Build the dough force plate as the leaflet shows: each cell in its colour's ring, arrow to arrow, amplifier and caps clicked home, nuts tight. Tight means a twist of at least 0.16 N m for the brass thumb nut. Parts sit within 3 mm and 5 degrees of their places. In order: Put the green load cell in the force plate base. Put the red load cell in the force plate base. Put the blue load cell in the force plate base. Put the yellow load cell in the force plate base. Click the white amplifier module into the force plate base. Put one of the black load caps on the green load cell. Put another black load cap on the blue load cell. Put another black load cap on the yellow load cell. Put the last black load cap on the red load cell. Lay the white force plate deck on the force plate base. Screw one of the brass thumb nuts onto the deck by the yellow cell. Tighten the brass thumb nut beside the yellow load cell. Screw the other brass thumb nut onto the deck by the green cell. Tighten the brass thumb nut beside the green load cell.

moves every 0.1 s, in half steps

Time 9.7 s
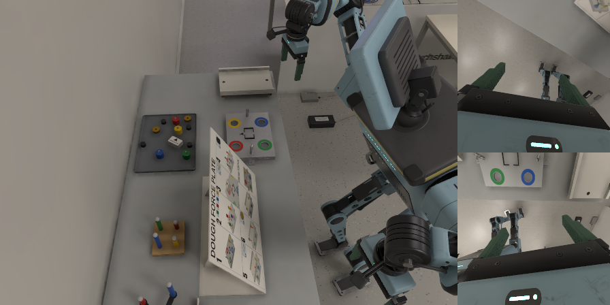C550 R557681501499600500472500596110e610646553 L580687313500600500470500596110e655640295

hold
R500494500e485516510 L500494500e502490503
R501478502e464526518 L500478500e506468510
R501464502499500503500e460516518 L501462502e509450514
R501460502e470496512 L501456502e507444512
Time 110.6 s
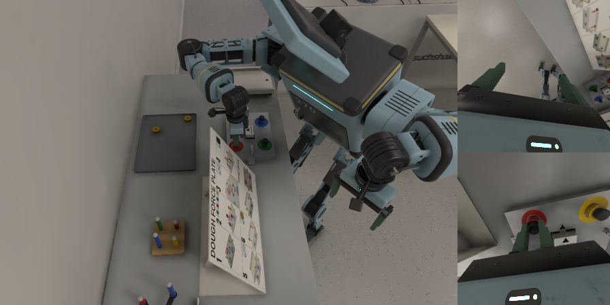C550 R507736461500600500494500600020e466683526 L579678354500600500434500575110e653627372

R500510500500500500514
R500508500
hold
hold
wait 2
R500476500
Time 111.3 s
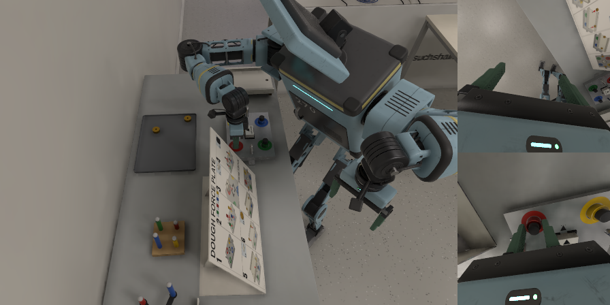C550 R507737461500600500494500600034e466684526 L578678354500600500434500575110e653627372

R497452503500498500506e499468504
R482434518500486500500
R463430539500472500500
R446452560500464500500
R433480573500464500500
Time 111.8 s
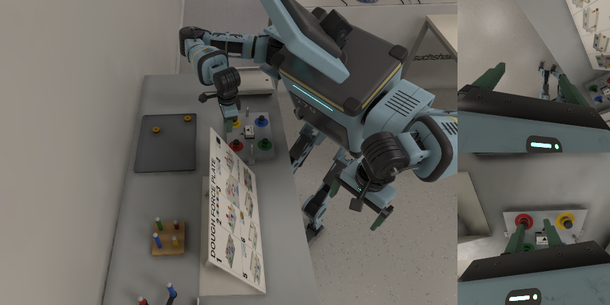C550 R498722470501600500473501596040e466676538 L579678354500600500434500575110e653627372

R427496580502464500500
R430500577502466502500e529502603
R443500561500472502500e529496580
R462500543500480500500e522502556
R481500522502490500500
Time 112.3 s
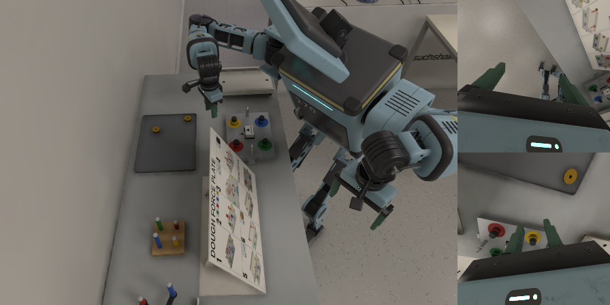C550 R484722486501600499451501587040e473677562 L579678354500600500434500575110e653627372

R492502507502496500500
hold
hold
B499500499
B497502492
B493505478
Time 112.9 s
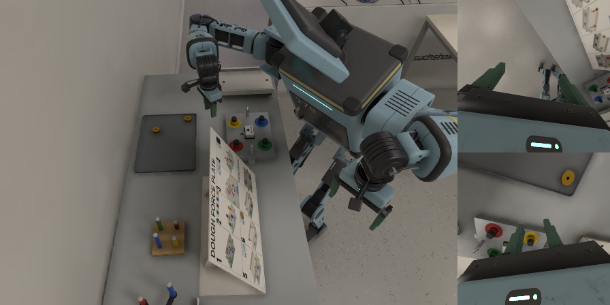C550 R483722488500600500450500587040e474678564 L578678354500600500434500575110e653627372

B488509463
B483513450
R504498501 B479516439
B477518432
B477519429
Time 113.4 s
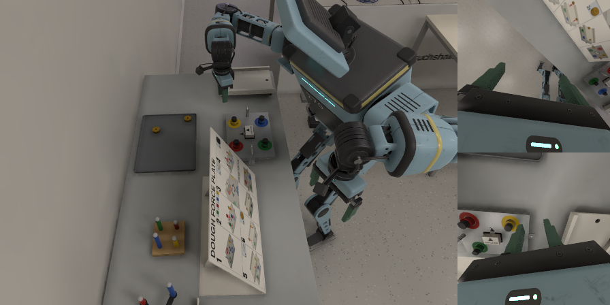C550 R497722512500600500468500595040e503678588 L563678362500600500450500587110e640627364

B477519431
B479517435
B481515443
B485512454
B490508468
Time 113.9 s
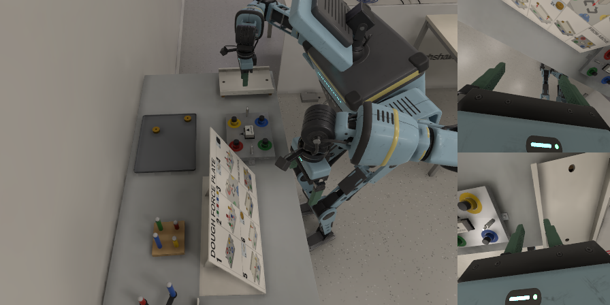C550 R517722534500600500489500599040e542678608 L550678373500600500470500595110e624627359

B495504484
hold
hold
hold
hold
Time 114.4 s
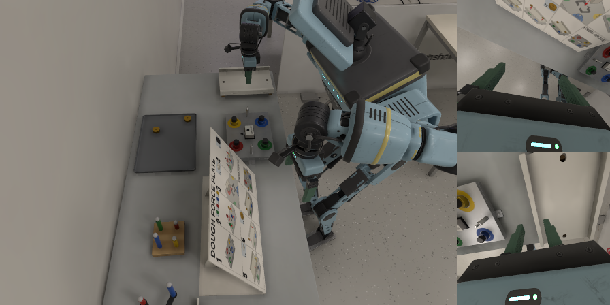C550 R521722538500600500493500600040e546678610 L547678376500600500474500597110e622627359

R500502500
R499520502
R495536505
R495536505500502500500
R497526503
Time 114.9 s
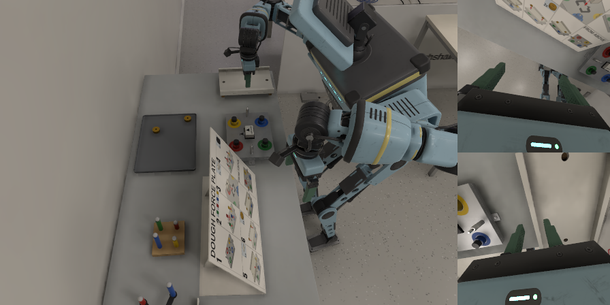C550 R521728539500600500494500600040e547680610 L547678376500600500474500597110e622627359

hold
R500504500
hold
hold
hold
R500520500
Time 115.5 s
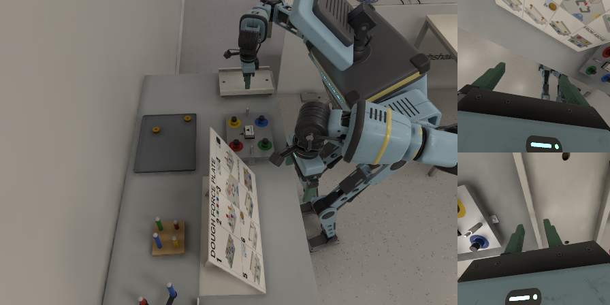C550 R520730539500600500494500600040e548680611 L547678376500600500474500597110e622627359

R500542500
R502550500
R500544500
R500526500
hold
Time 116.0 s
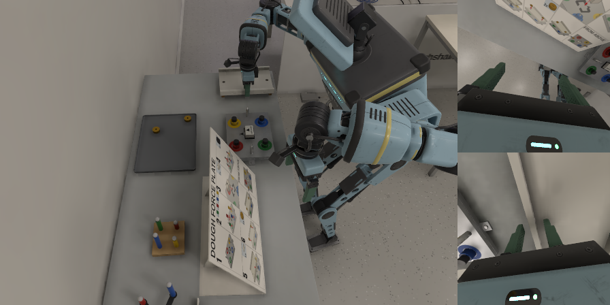C550 R521740539500600500494500600040e548684611 L547678376500600500474500597110e622627359

hold
R500500500500500500460
hold
hold
hold
hold
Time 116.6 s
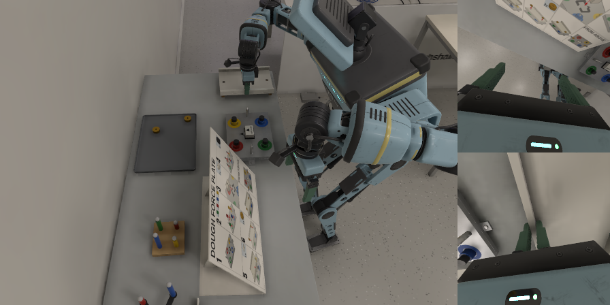C550 R520740539500600500494500600012e548684611 L547678376500600500474500597110e622627359

hold
R500498500
R500486500
R500468500
R500448502
R500434500502500501500
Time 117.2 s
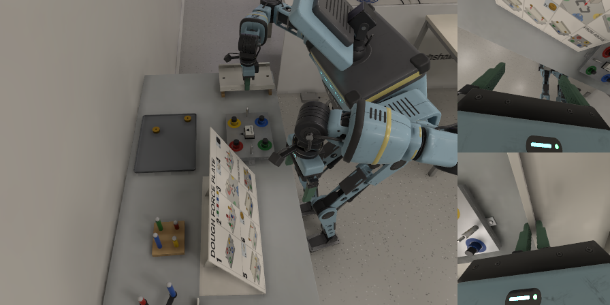C550 R521732539500600499495501600012e548682611 L547678376500600500474500597110e622627359

R494430493502508501500e487472491
R489438482502518500500
R486460462502528500500
R484480446502532500500
R485492440502534500500
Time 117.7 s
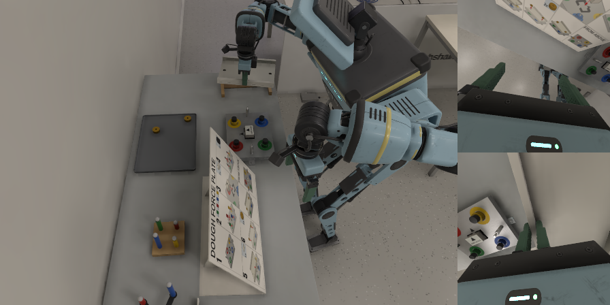C550 R518721531500600500514500599012e540677604 L547678376500600500474500597110e622626358

R485496440500534502500
R485498442500536502500
R486500444502536500500e461490450
R488500445502534500500
R488498445502534500500
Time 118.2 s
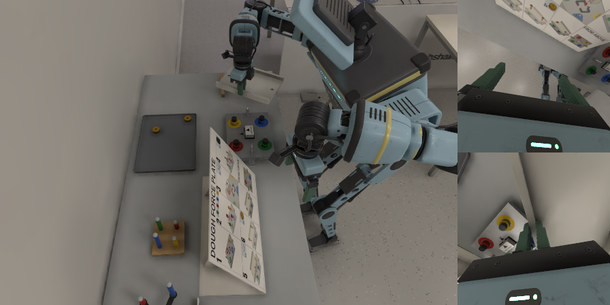C550 R513721514499600500550501587012e529676591 L547678376500600500474500597110e622626359

R489500447502536500500
R489500449502536500500
R492500451500534498500
R494498452500534498500
R495498454502534500500
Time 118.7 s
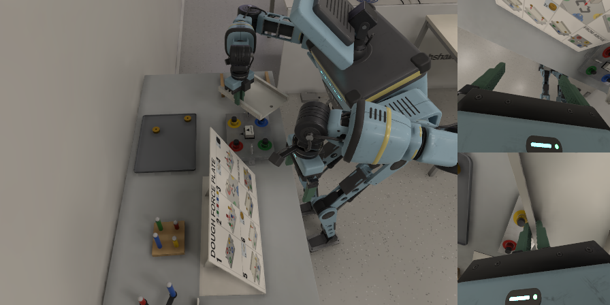C550 R511722500500600499576501565012e522676578 L547678376500600500474500597110e622626358

R495498454502534500500
R495498456501534498500
R498498457501536498500e487488456
R499498457500536500500
R499498457500534500500
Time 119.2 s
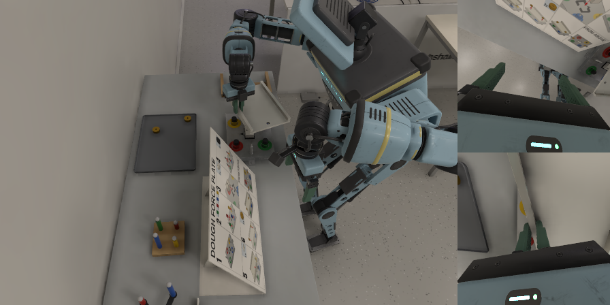C550 R510722488499600500594501535012e518674566 L547678376500600500474500597110e622626358

R502498458501534498500
R504500460501534498500
R505500464500530498500
R505498470500524498500
R503498481500518498500
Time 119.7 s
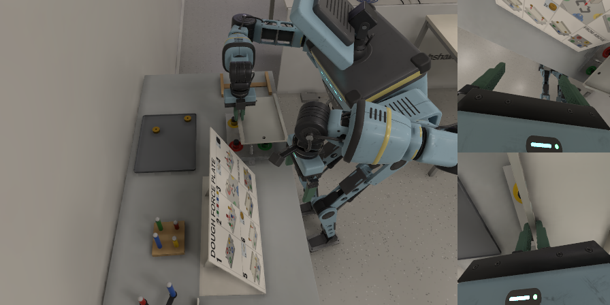C550 R510722478499600500600501508012e516674555 L547678376500600500474500597110e622626358

R503498489500510498500
hold
hold
R500498500501500496500
hold
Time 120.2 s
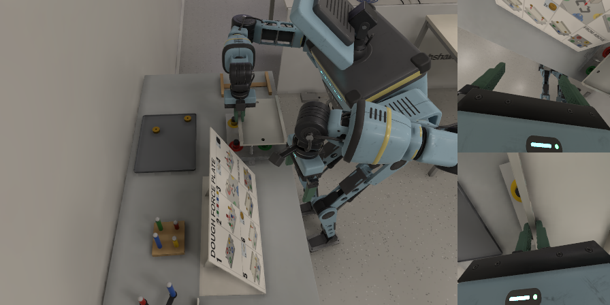C550 R510722477500600500600500505012e516674554 L547678376500600500474500597110e622626358

hold
R502496500
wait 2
R477500500500502498500
R456504499
R454512499499502496500
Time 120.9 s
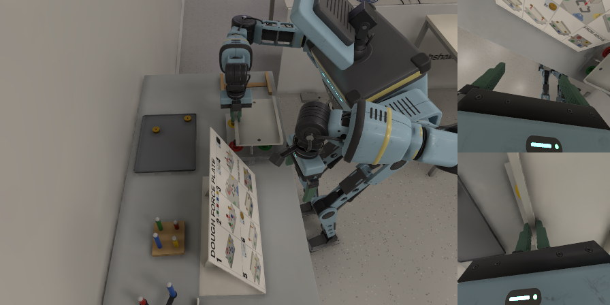C550 R506723477500600500600500504012e516674553 L547678376500600500474500597110e622626358

R467520498
R482522501
R496520501
R500516500
R502516500
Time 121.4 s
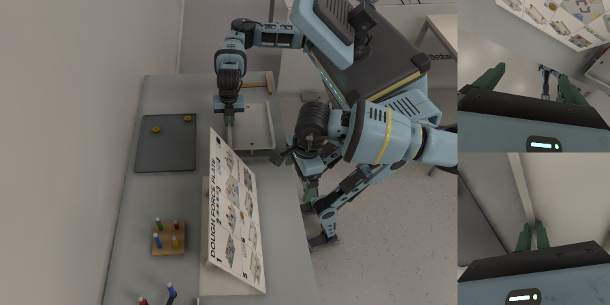C550 R501729477500600500600500503012e516678553 L547678376500600500474500597110e622626358

R502516500
R502516500
R502510500
hold
hold
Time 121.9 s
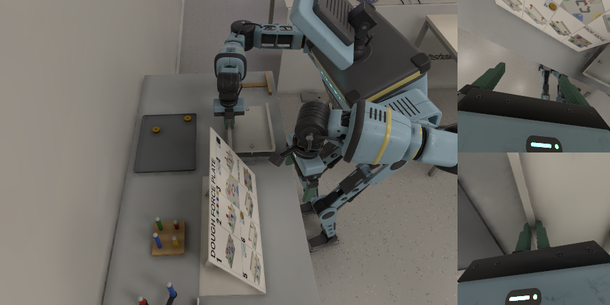C550 R501732477500600500600500504012e516679553 L547678376500600500474500597110e622626358

R500500500500500500522
hold
hold
hold
hold
hold
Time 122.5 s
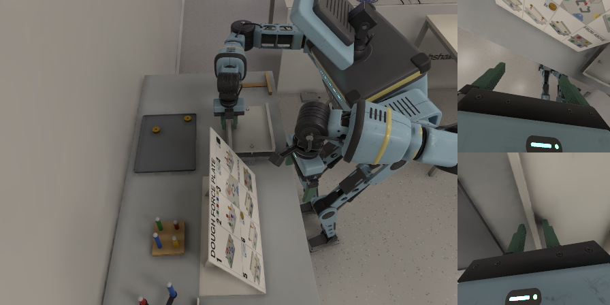C550 R501732477500600500600500504034e516679553 L547678376500600500474500597110e622626358

R500480500
R496460501500498500512
R480456511500486500500
R462468522500474500500
R448482530500466500500
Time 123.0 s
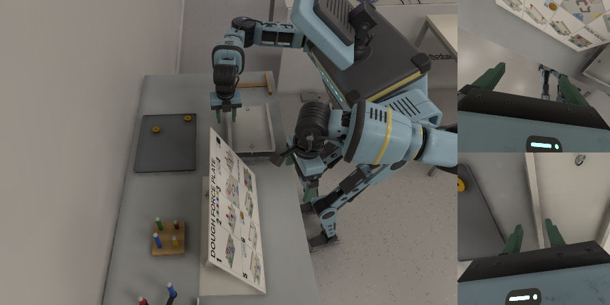C550 R497724479500600500599500514046e516676554 L547678376500600500474500597110e622626358

R444494531500464500500
R444500531500464500500
R446500530500464500500
R444500531500464502500
R444500531499464502500
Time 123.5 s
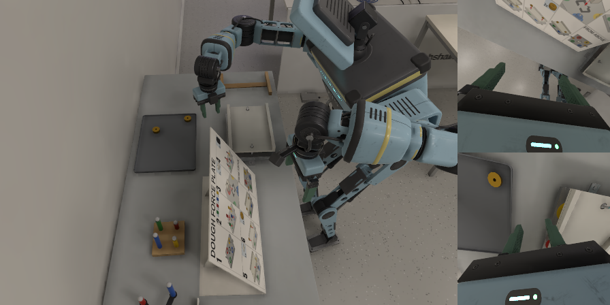C550 R482723488501600500589499546046e516676556 L547678376500600500474500597110e622626358

R444502531498462500500
R444502531500462500500
R444504531500464502500
R446508530500464502500
R447518528500464502500
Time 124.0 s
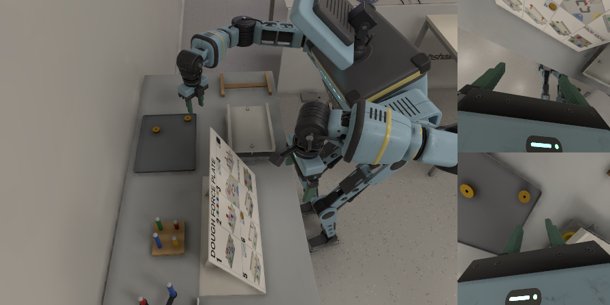C550 R466724497501600500568499574046e516676555 L547678376500600500474500597110e622626358

R449526527498464500500
R458538523498464500500
R469546516500464502500
R484542508500472502500
R495528503500482500500
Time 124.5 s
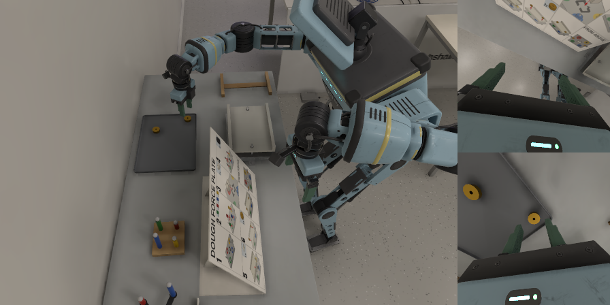C550 R457734502500600500541500591046e516681552 L547678376500600500474500597110e622626358

R499514502500492500500
hold
hold
hold
hold
R501516498500494500500
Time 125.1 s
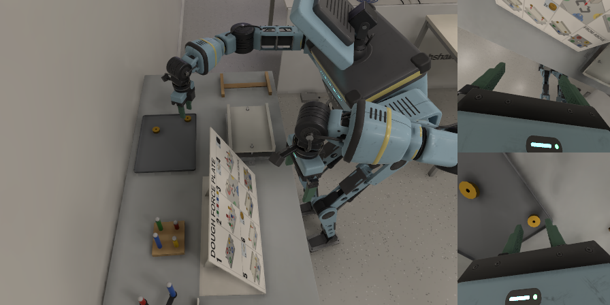C550 R456736502500600500537500593046e516682552 L547678376500600500474500597110e622626358

R503532497500490500500
R504538499500492500500
R500534500
R500520500
hold
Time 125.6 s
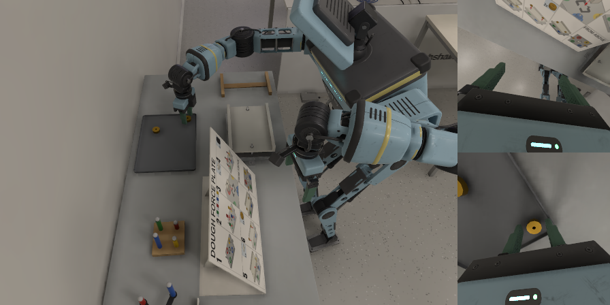C550 R457743502500600500533500594046e516686551 L547678376500600500474500597110e622626358

hold
hold
R500500500500500500460
R500500500500500500460
R500500500500500500460
R500500500500500500468
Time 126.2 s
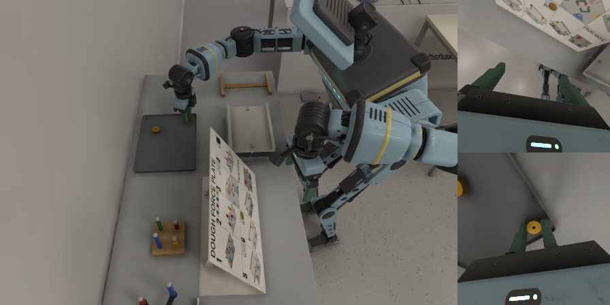C550 R457743502500600500533500594029e516686552 L547678376500600500474500597110e622626358

hold
hold
R500488500
R498466500
R500438500500492500500
R504414501500480500500
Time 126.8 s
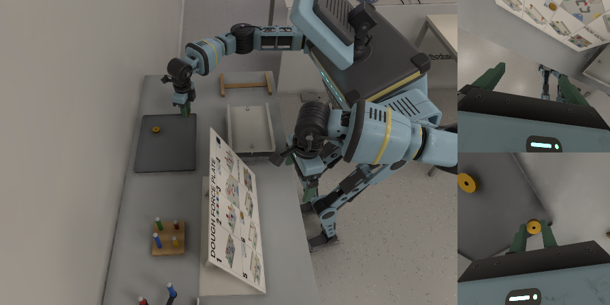C550 R457734502500600500529500596028e516682552 L547678376500600500474500597110e622626358

R515404500500470500500
R531404500500466500500
R556422500500464500500
R581452502500462500500e510476557
R598480502500462500500e514486564
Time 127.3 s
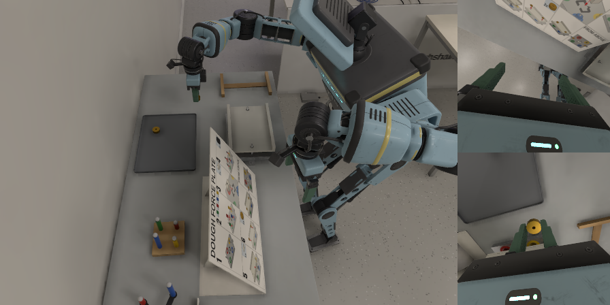C550 R469715502499600500499500600028e517672561 L547678376500600500474500597110e622627358

R604494503500464498500
R605496500500464498500
R605502500501464498500
R606502502501464498500
R606502502500462498500
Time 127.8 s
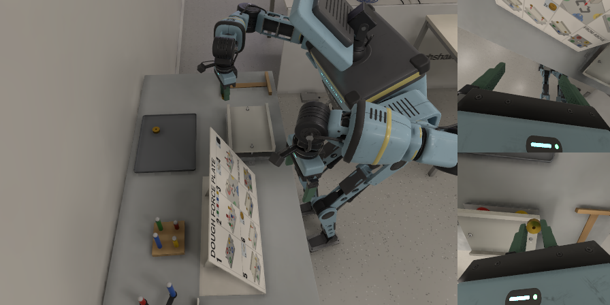C550 R500714502499600500462500593028e521672574 L547678376500600500474500597110e622627359

R601506501500464498500
R595510501500466498500e506502517
R574512500500474498500e504500509
R545514499500486498500e503500503
R520512497500494500500e500502500
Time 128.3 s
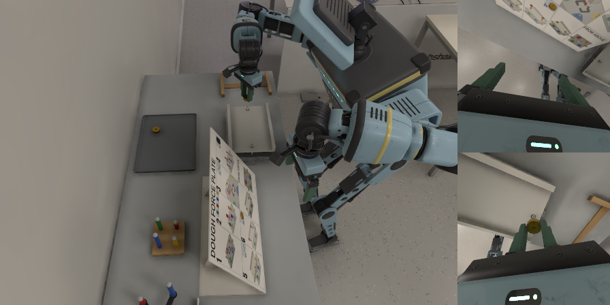C550 R519717502500600500442500581028e523673578 L547678376500600500474500597110e622626359

hold
hold
R500496500
hold
hold
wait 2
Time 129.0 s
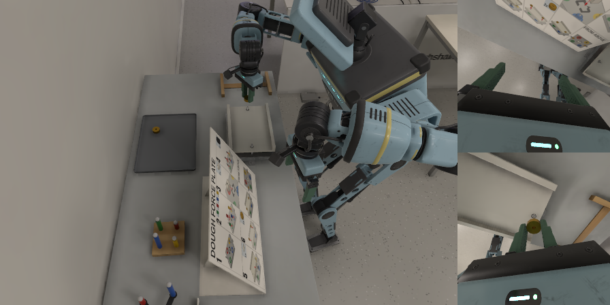C550 R519717502500600500441500581028e522673578 L547678376500600500474500597110e622627359

R500520502
R502538501500500498500
R502540501
R500530502
R500522502
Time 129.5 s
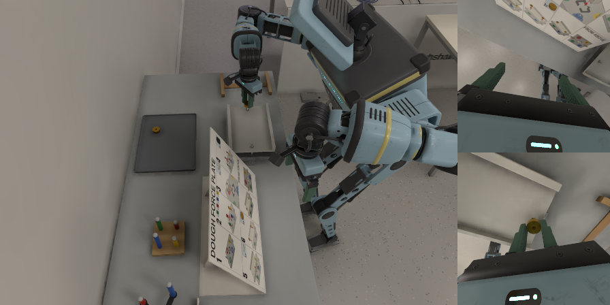C550 R519726502501600500441500581028e523677579 L547678376500600500474500597110e622627359

R502516500
R500514498
R500512500
R500508500
hold
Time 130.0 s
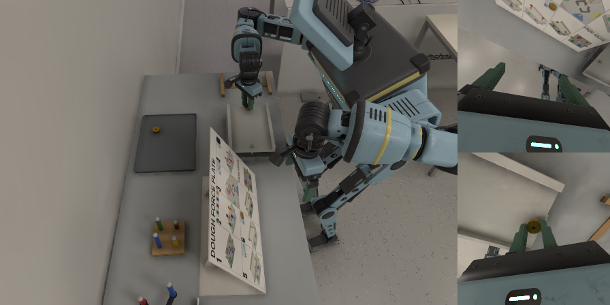C550 R519728502500600500442500581028e523679579 L547678376500600500474500597110e622627359

hold
R500502500500544500500
R500502500500592500500e500496502
R500502500500610500500
R500502500502610500500
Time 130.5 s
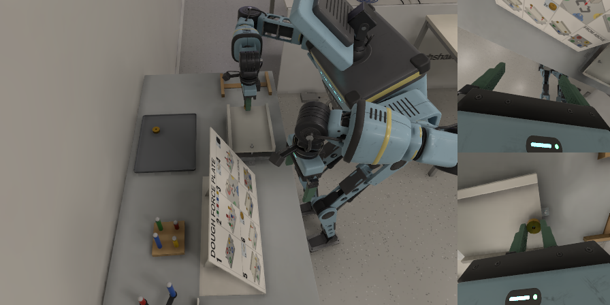C550 R519728502500600500502500600027e523679579 L547678376500600500474500597110e622627359

R502502500501612498500e500496500
R502500500500612498500
R501500498500612500500
R501500498502610500500e498496500
R501500498500610498500
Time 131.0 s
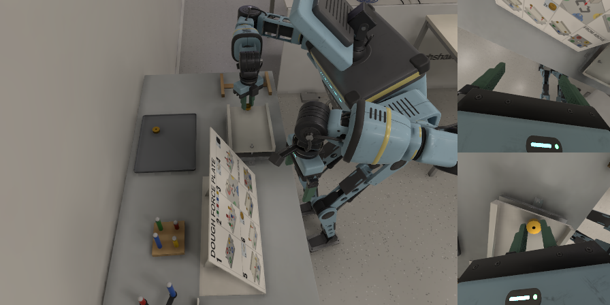C550 R519729503500600500587500549027e523678579 L547678376500600500474500597110e622627359

R500500498500610498500
R500500498500610500500e501494496
R500500498502612500500
R500500498501612498500
R500500498500610500500e500492498
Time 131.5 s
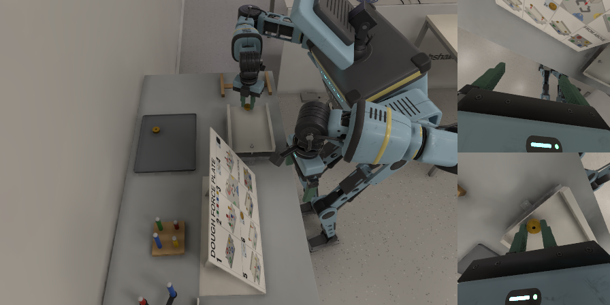C550 R520729503500600500591500459027e523677579 L547678376500600500474500597110e622626358

R500500498500610500500
R500500498500612500500
R498500499500612500500
R498500499500612500500e500496502
R498500499502610500500
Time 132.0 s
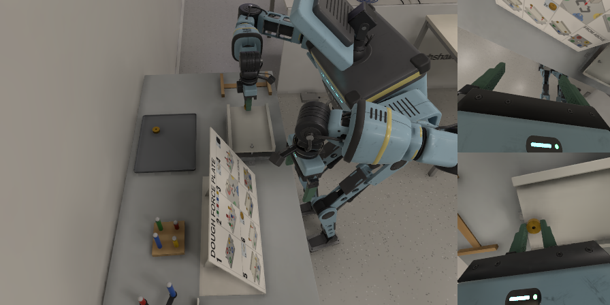C550 R520729502500600500500500400027e523676579 L547678376500600500474500597110e622627359

R498500499502610500500
R498500499500610500500e500494502
R498500500500612500500
R498500500502612500500
R498500500502604500500e500492500
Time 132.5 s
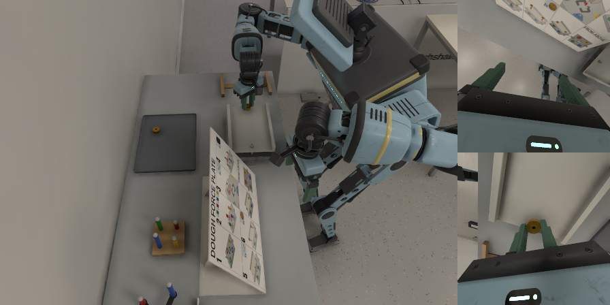C550 R520729502500600500414500449027e523675579 L547678376500600500474500597110e622627359

R498500500502564500500
R498500500502524500500
hold
hold
R500500500500498500511
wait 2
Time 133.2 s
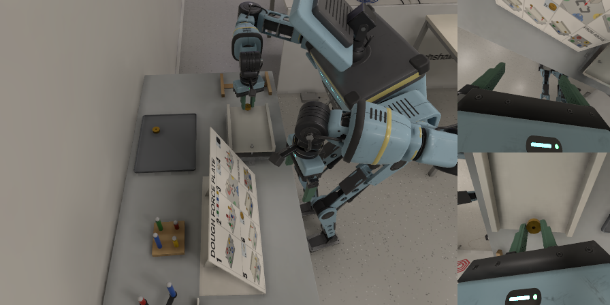C550 R520729502500600500406500466027e523674579 L547678376500600500474500597110e622627359

hold
hold
hold
R500502500
R500508500
R500514500500494500500
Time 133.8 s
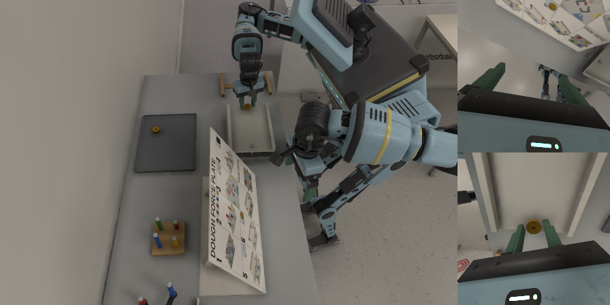C550 R520729502500600500406500466038e523674579 L547678376500600500474500597110e622627359

R500510500500458500500
R500504500500418500500
R500500500500398500500e500500500
R500500500498396500500
R500500500498396500500
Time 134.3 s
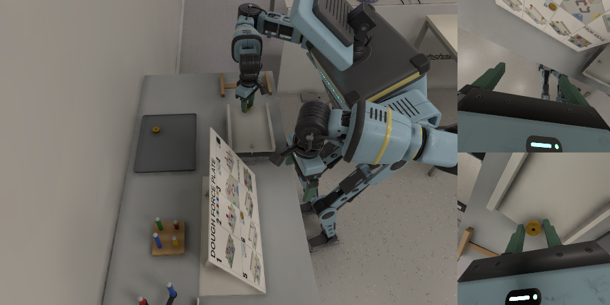C550 R519731502500600500450500413038e523676579 L547678376500600500474500597110e622627359

R500502502500396500500e500502500
R498498500500396500500
R500498500498396500500
R500500500498396500500e500502502
R500502500498396500500
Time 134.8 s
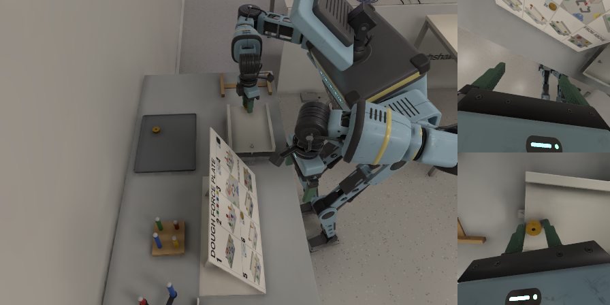C550 R519731502501600500545500410038e523677579 L547678376500600500474500597110e622627359

R500500500500396500500
R500500500500396502500e500500498
R500500498498396500500
R500500500498394500500
R500500500498394500500
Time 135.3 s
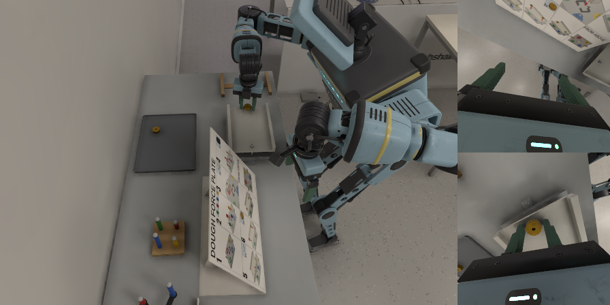C550 R520731502501600500597499478038e523678579 L547678376500600500474500597110e622627359

R500500500498396500500e500498502
R500500500500396500500
R500500500500396500500
R500500500498396500500
R500500500498396500500e501500504
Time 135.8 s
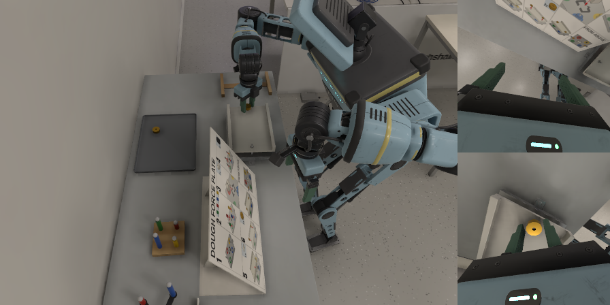C550 R520731502501600500572500569038e523679579 L547678376500600500474500597110e622627359

R500500500500396502500
R500500500500396502500
R500500500500396500500e500500500
R500500500500396500500
R500500500498396500500
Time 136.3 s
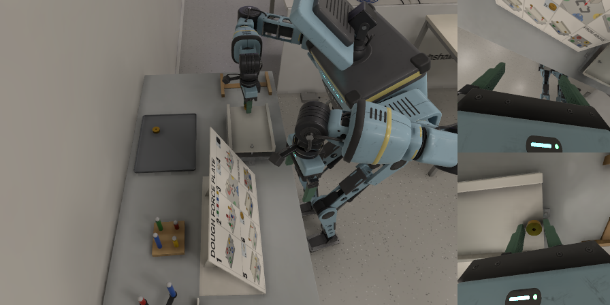C550 R519731502500600500474500596038e523679579 L547678376500600500474500597110e622627359

R500500500498396500500
R500500500500396500500e500498498
R500500500500404500500
R500500500500440500500
R500500500500478500500
